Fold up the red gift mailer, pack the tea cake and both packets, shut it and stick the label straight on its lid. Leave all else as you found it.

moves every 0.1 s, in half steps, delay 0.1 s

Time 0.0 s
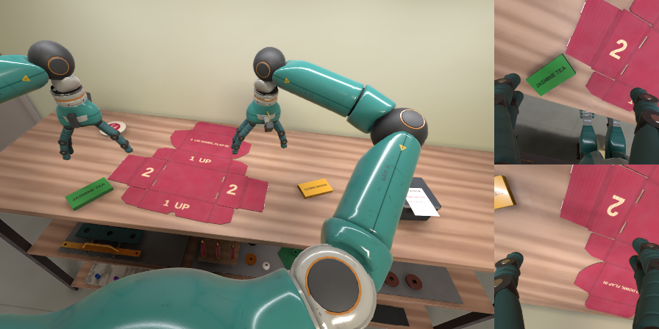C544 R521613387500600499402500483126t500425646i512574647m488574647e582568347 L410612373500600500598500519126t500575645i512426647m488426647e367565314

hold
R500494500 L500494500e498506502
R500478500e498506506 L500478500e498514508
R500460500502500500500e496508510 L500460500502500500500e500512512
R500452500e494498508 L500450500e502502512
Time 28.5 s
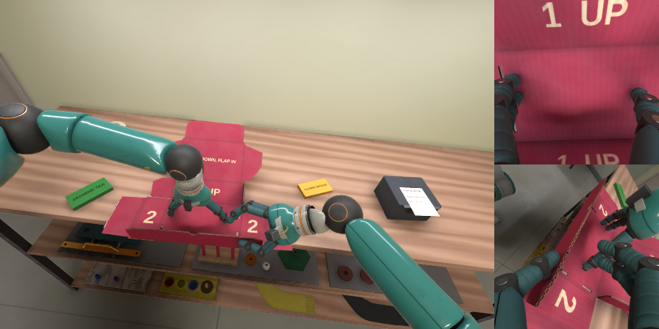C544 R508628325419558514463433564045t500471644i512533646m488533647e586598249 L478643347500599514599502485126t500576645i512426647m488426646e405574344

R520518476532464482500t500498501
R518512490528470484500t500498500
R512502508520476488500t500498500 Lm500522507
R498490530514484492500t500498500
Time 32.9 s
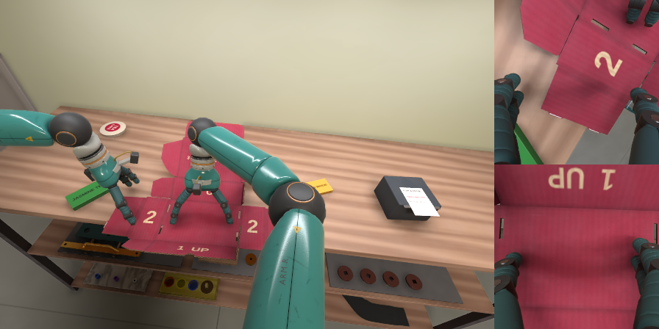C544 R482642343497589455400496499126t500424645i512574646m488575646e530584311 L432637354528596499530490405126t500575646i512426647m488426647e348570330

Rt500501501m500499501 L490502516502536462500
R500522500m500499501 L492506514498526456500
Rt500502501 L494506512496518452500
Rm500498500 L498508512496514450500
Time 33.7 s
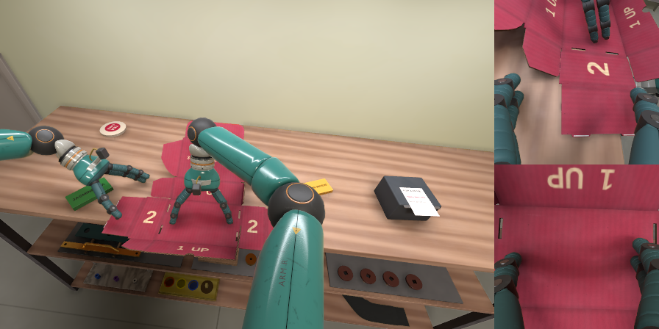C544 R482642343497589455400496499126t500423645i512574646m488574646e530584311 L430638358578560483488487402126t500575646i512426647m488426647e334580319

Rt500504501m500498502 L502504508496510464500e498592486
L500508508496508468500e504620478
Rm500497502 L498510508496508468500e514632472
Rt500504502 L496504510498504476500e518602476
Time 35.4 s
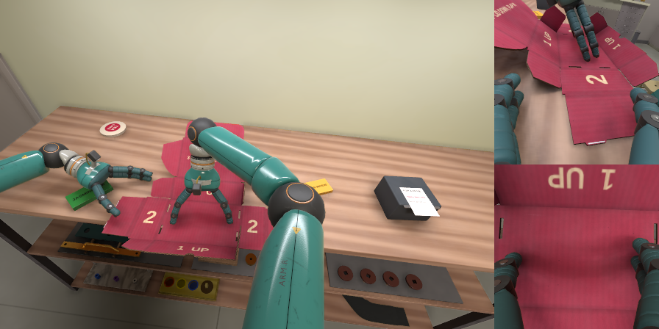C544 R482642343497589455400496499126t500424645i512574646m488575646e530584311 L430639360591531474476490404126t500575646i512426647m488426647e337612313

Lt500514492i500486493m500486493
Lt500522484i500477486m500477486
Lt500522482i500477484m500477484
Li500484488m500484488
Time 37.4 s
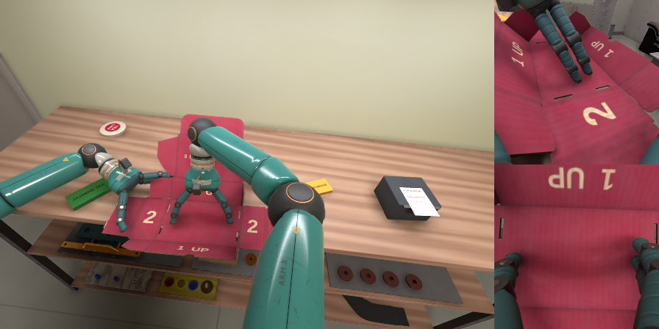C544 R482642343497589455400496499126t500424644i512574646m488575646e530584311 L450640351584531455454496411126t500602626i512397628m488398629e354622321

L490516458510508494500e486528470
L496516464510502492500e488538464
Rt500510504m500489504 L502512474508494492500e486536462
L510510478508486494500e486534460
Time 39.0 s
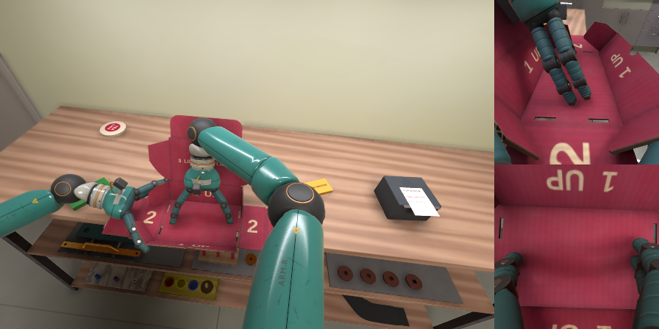C544 R482642343497589455400496499126t500424645i512574646m488575646e530584311 L458638344595530494494501400126t500602625i512399629m488398629e343631304

Rt500512504 L502494508500500502500
Rm500487504 Li500499500
hold
Rt500512504 Li500499499
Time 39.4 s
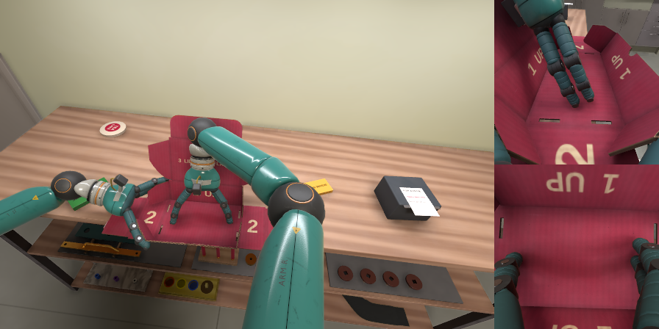C544 R482642343497589455400496499126t500424645i512574646m488575646e530584311 L458637345595531494494500400126t500602625i512399629m488398629e343630305

hold
Lt500499501m500501501
Rm500486504 Lt500494506i500505504m500506505
Lt500485513i500513510m500516512
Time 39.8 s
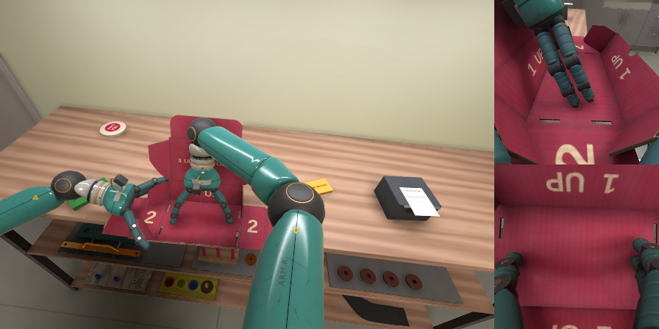C544 R482642343497589455400497499126t500424645i512574646m488575646e530584311 L458637345595531494494500400126t500602625i512400630m488398629e343630305

Lt500479516i500523515m500523515
Lm500522513
Rm500486505 Lt500483511i500521512m500515508
Rm500486505 Lt500486508i500518510m500510505
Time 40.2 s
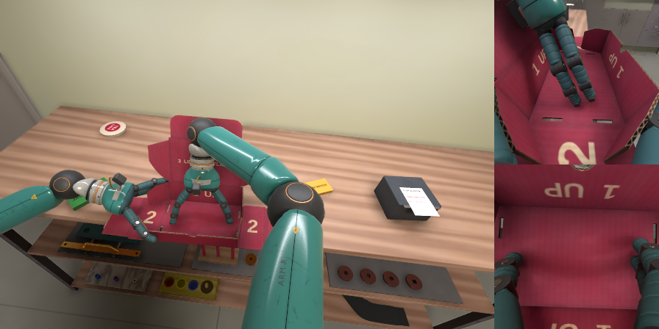C544 R482642343497589455400496499126t500424645i512574646m488574646e530584311 L457637345595530495494501400126t500586639i512410638m488418643e343630305

Lt500487507i500519510m500509504
Lt500488506i500520510m500510504
Rt500513504 Lt500489505i500522510m500510504
Lt500488505i500523510m500510504
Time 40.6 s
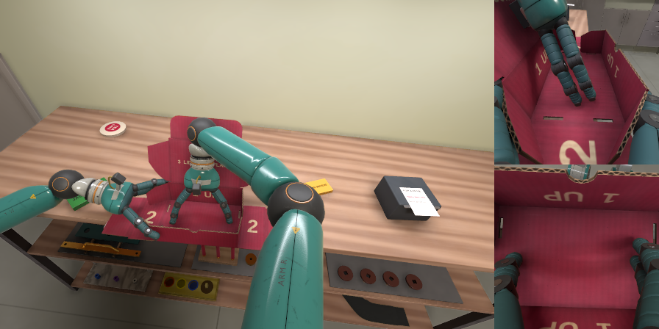C544 R482642343497589455400496499126t500424645i512574646m488574646e530584311 L457637346595530495495501400126t500579644i512416642m488423645e342630305

L512506496i500523509
Rm500486505 Lt500488504i500523508m500509503
Lt500490504i500517507m500507503
Lt500489504i500511504m500508503
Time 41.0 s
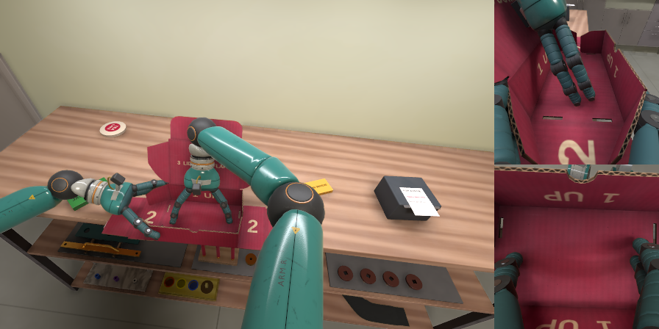C544 R482642343497589455400496499126t500425645i512574646m488574647e530584311 L457636345595530496495501400126t500577644i512423645m488426646e342630305

Lt500485506i500512505m500511504
Lt500482506i500515505m500513504
Lt500483506
Rm500486504
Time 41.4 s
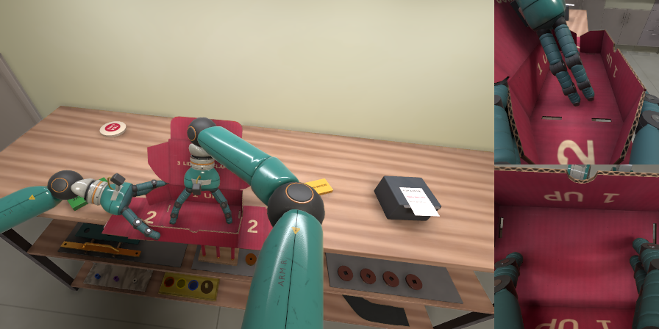C544 R482642343497589455400496499126t500425645i512574646m488574647e530584311 L457636345595530495495501400126t500576645i512423645m488426646e342630305

Rt500512505 Li500512505
R500518500500502498500
R502508500506504498500
R502480498516506500500
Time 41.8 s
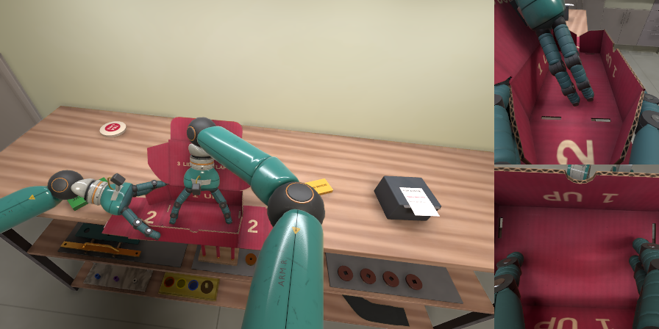C544 R482642343497590456400497499126t500426647i512574646m488573647e530584311 L457636345595531495494501400126t500575645i512425646m488427647e342630305

R504448498528508502500
R504416498538510502500t500498499m500501500 Li500510503m500513504
R510408496542512502500t500494496i500496500m500505497e564436468
R532422492536522506500t500502496i500488500m500498496e580446453
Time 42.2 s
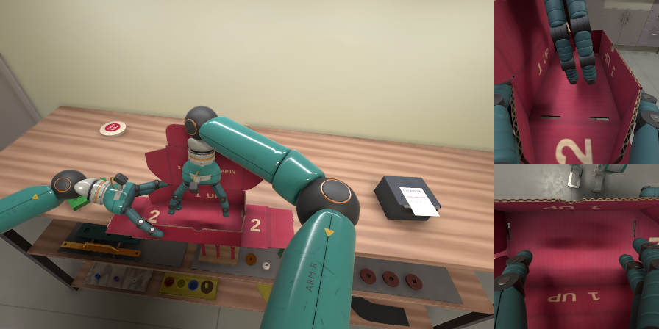C544 R483630343495597478400495504117t500434649i512573646m488563650e540577308 L458636345595530495494501400126t500573646i512426646m488427647e343630305

R556442484530534512500t500505497i500488500m500496497
R580464477520548518500t500509498i500488500m500493498 L500508498498502502500
R592478471512556522500t500508499i500488500m500490499 L500506496498504502500
R586488475496566524500t500507500i500488500m500489500 L500506496498506500500
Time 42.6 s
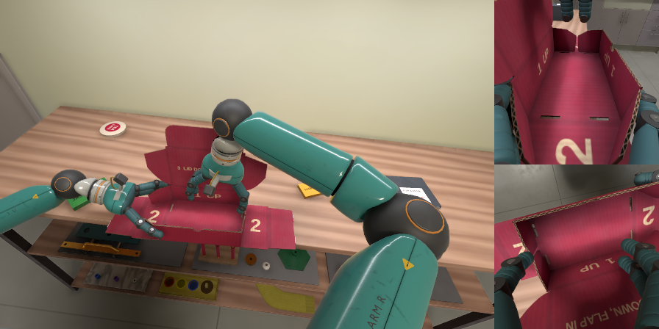C544 R496618340482598501406483531102t500440646i512559647m488558647e560569295 L458636345595531494493501400126t500573646i512427646m488427647e343630305

R570492480482572524500t500506500i500488500m500488500e561496424
R558496488470578524500t500506500i500488500m500488500e538498446 L500508498498504502500i500508503m500514504
R552500490464580524500t500507500i500488500m500488500e530502454 L500508498498502502500
R550504490460580526500t500508500i500488500m500488500e528502454
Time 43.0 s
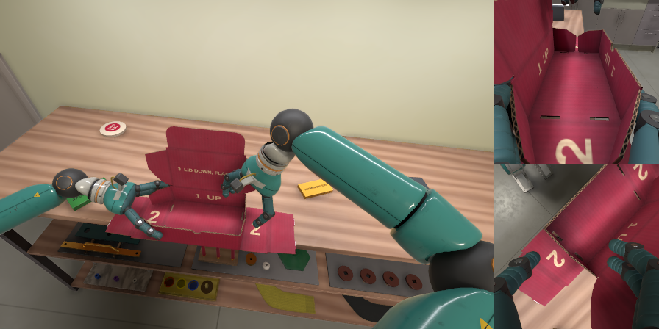C544 R510617336466594501441478577079t500447646i512544647m488544647e575569278 L459636344595530491490501400126t500573646i512427646m488427647e344630306

R548502490460580526500t500509500i500488500m500488500 L498506500
R548504492462580524500t500509500i500489500m500489500
R548508492462580524500t500509500i500495500m500495500
R548512494462582526500t500511500i500496500m500496500
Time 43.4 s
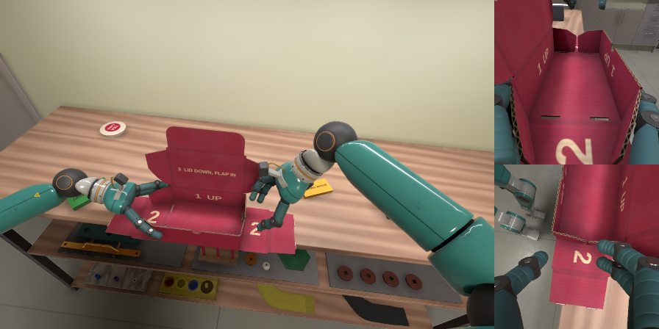C544 R520617334449586500499499600056t500458646i512531647m488530647e580570268 L458636344595530491490501400126t500573646i512427646m488427647e344630306

R548514496462580526500t500512500
R540512496466568520500t500502499i500496499m500496499e512492458
R530510498474552516500t500502500i500499500m500499500
R516504500486530510500t500503500i500498500m500498500
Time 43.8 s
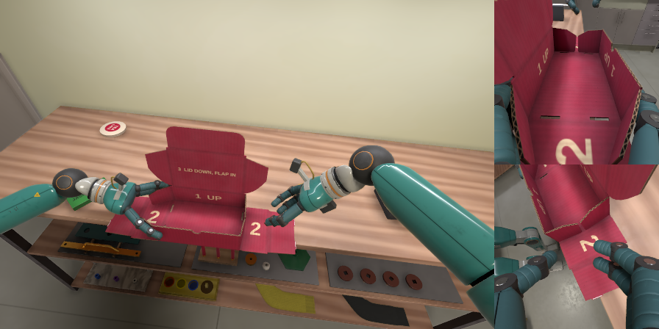C544 R529619333438578509548528583043t500467645i512528646m488527646e585570257 L458636344595530491490501400126t500573646i512427646m488427647e344630306

R508504500t500509499i500495499m500496499
Rt500501500i500501500m500501500 Li500507503m500515505
Rt500501500i500502500
R498500500t500499501
hold
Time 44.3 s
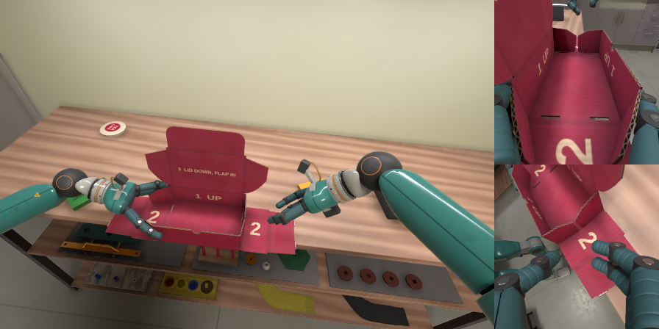C544 R531620333437576512554533577039t500471645i512527646m488527646e585569254 L458636344595530491490501400126t500573646i512426646m488427647e344630306

R498500500
R498500498
hold
R500500500
hold
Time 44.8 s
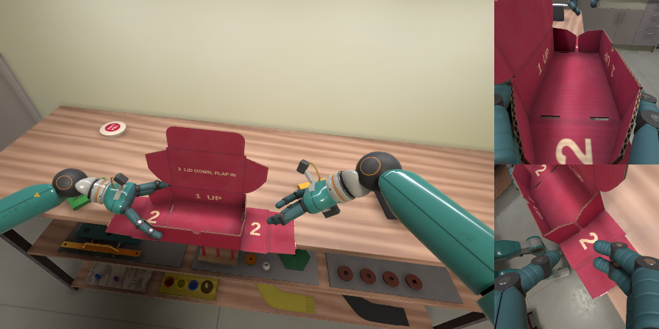C544 R530620333437576512554533578039t500471646i512528646m488528646e585569254 L458636344595530491491501400126t500573646i512426646m488427647e344630306

hold
R520512484480518508500
R542524468462534518500
R552532462454540522500
R548534462454540522500 Lt500487504i500507503m500517505
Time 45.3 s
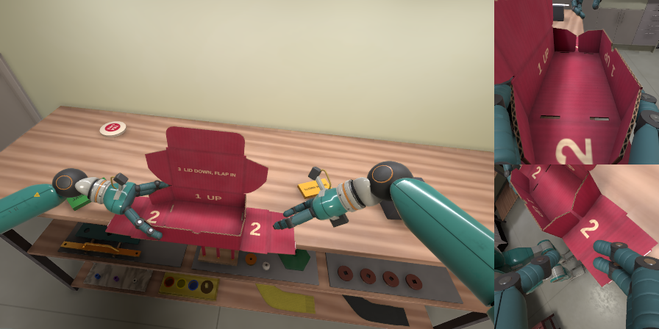C544 R536623329432573509562550561039t500471646i512528646m488528646e586569252 L458636344595530491490501400126t500573646i512426646m488427647e344630306

R548538462452540522500
R544542466454540522500
R534554476456538522500
R520562486460534520500
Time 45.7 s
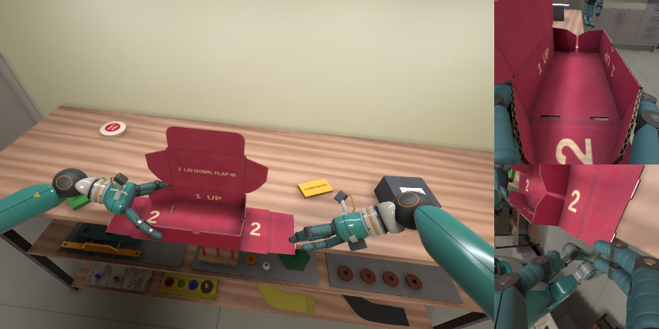C544 R546631321423563507563575519039t500471646i512528646m488528646e587571247 L458636344595530491491501400126t500573646i512425646m488427647e344630306

R496564496470524514500e500524518
R474556504484514508500
R454530508
R446502506
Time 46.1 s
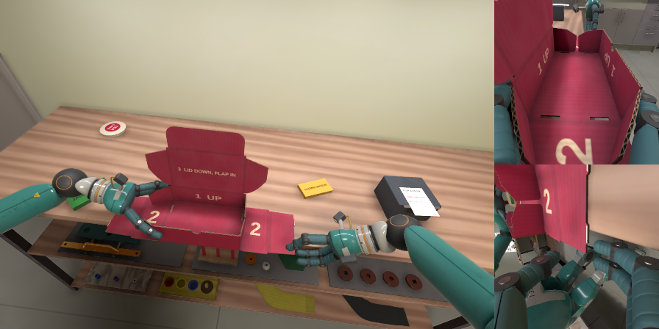C544 R543643321418557508557582495039t500471646i512528646m488528646e587577249 L458636344595530491491501400126t500573646i512425646m488427647e344630306

R456466508504500498500
R472444506506500498500
R480434506508500498500
R478430506510500500500
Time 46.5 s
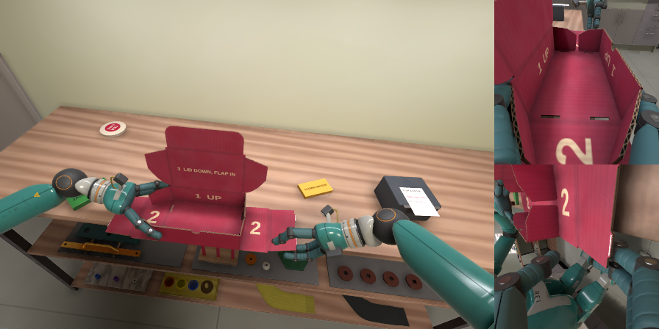C544 R535635322419558509558582497040t500471646i512529647m488528646e587574248 L458636344595530491491501400126t500573646i512425646m488427647e344630306

R472432508512500500500i500498500
R464436510512500500500i500497500
R454444510510498500500i500496500
R448450510510500500500
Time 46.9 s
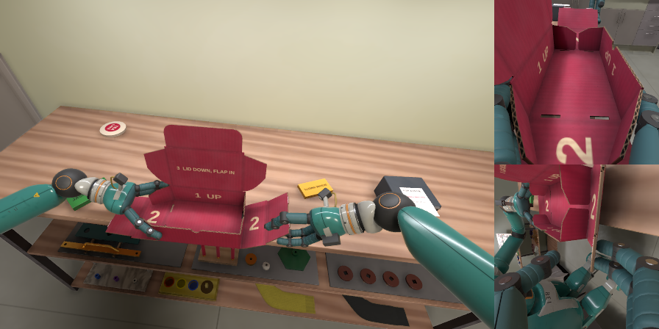C544 R528621324419557514558581504041t500471646i512530647m488528646e587569245 L458636345595530492491501400126t500573646i512425646m488427647e344630306

R442458512510500500500i500496499
R438466512510500500500e496486512 Li500507502m500517505
R432476512510500498500e496490518
R432486512510500498500i500497500
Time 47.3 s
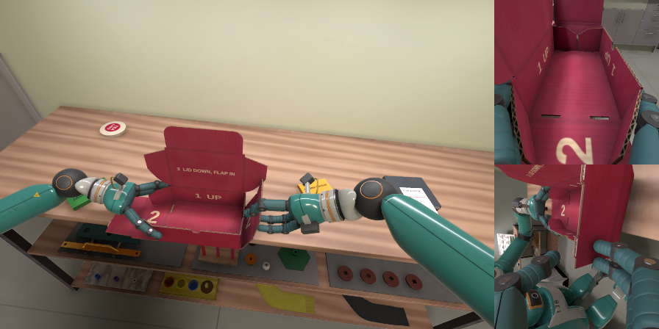C544 R515613326420557518559580510040t500471646i512528646m488528646e587567246 L458636345595530491491501400126t500573646i512426646m488427647e344630306

R432502512506500496500
R434516512502502492500t500505499i500499500
R442532510500504486500i500499500m500497500
R452546508498506480500t500509498i500496499m500493499
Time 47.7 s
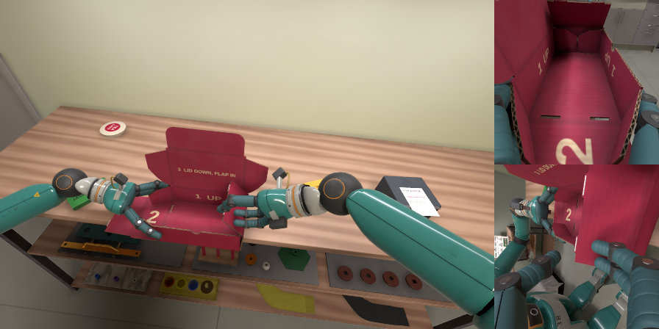C544 R501614328423560521563577512036t500474646i512526646m488528646e585567252 L458637344595531491490501400126t500573646i512426646m488427647e344630306

R470546504498506480500t500512496i500491498m500490498 Li500504502m500518505
R486534502500504484500t500512496i500490497m500491498
R506504500500502492500t500508498i500492499m500494500
R524478498t500491503i500504502m500507503
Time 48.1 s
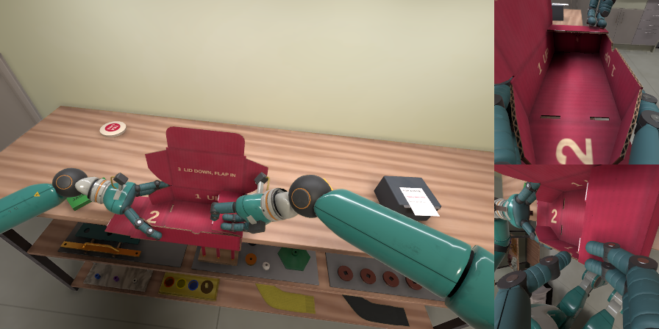C544 R496621329432570523573568509013t500486642i512517644m488516643e583567260 L458637344595531491490501400126t500573646i512425646m488427647e344630306

R552466498m500510504
R578466499m500511504
R594484507504498502500
R596502515508498506500m500501500e508500460
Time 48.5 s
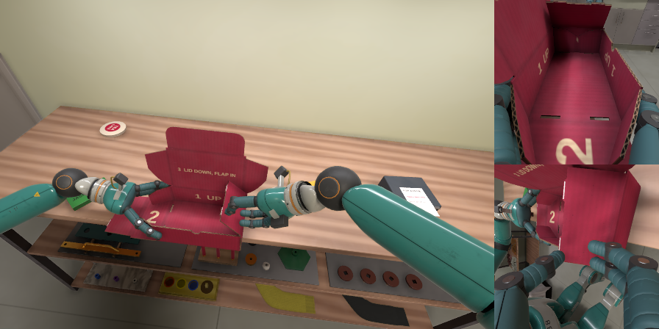C544 R509615329432570523573568510030t500477645i512522646m488525647e585565253 L458636344595531491490501400126t500573646i512425646m488427647e344630306

R596518523512496508500i500501500m500498499e506506474
R596526531516496510500e504514490
R598532541520496512500
R592532545520496512500
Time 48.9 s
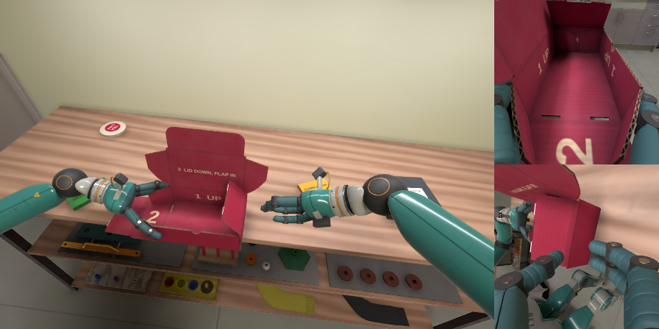C544 R530619335427562528568571518030t500476645i512523647m488524647e586566247 L458637344595530491490501400126t500573646i512426646m488427647e344630306

R560520530512496506500m500499500
R522508510
R500500500502500500500
hold
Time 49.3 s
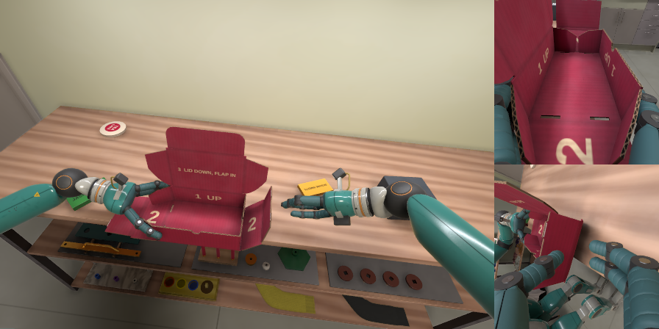C544 R540622340424557531564573525030t500476645i512523647m488523647e587571250 L458637344595531491490501400126t500573646i512426646m488428647e344630306

hold
R498524500
R492544500
R476544502
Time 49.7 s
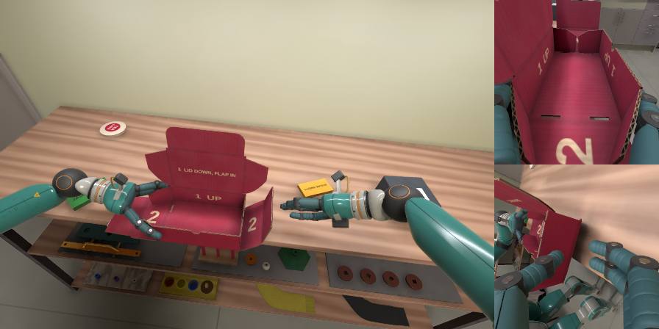C544 R540625340424557531564573525030t500476645i512523647m488523647e587571249 L458637344595530491490501400126t500573646i512426646m488428647e344630306

R460530506500500498500 L500506500
R444514506
R434500508
R428492508
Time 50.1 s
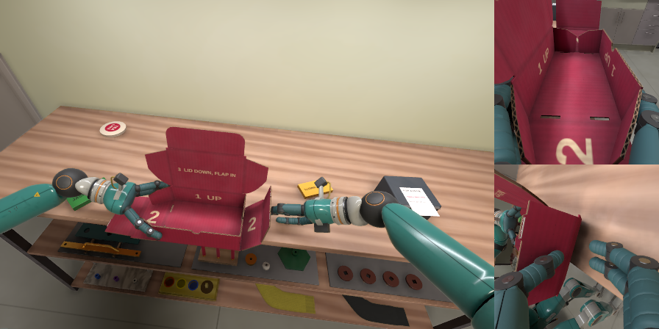C544 R530630341424557531565572525030t500476645i512523647m488523647e586574252 L458637344595530491490501400126t500573646i512426646m488428647e344630306

R428490508e494492524
R432490508500502496500
R438492508498506490500t500500501
R454496504496510476500t500498501
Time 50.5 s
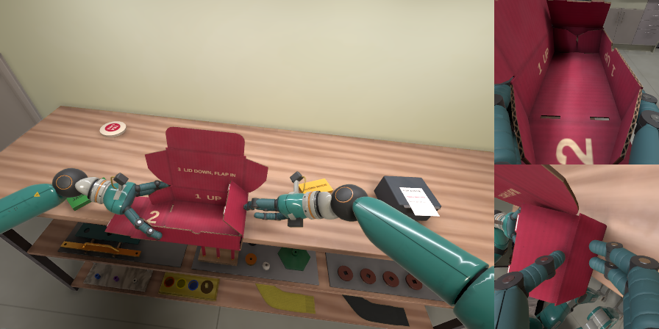C544 R515628342426559532566571524028t500478645i512523647m488523647e585573257 L458637344595531491490501400126t500573646i512426646m488428647e344630306

R470500502496514464500
R480504504496518456500t500498501
R484508504496520452500
R488508506496522450500t500499501
